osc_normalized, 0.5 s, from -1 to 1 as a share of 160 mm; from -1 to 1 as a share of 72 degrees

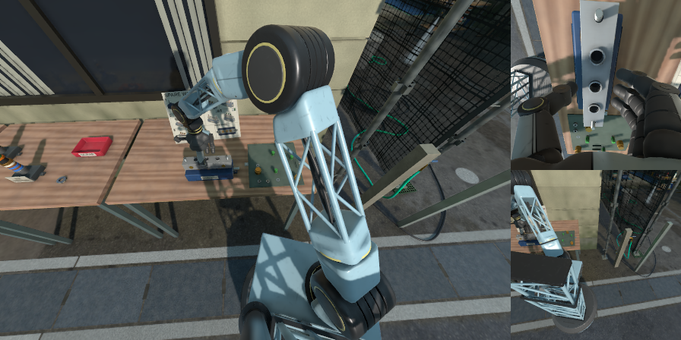R 482 588 962, 1 0 -100, 96 28 1, 64, tips 0 -45 176, 30 43 178, 0 43 178, -30 43 178. Base. Camera 10 220 1626, 56 13 -82, 23 -97 0

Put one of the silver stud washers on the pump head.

[0.001, 0.002, -0.002, 0.000, 0.000, 0.000, -1.00, 0.000, -0.279, 0.008, 0.000, 0.497, -0.115, 0.000, 0.298, 0.004, 0.000, 0.466, -0.095, 0.000, 0.000, 0.000]
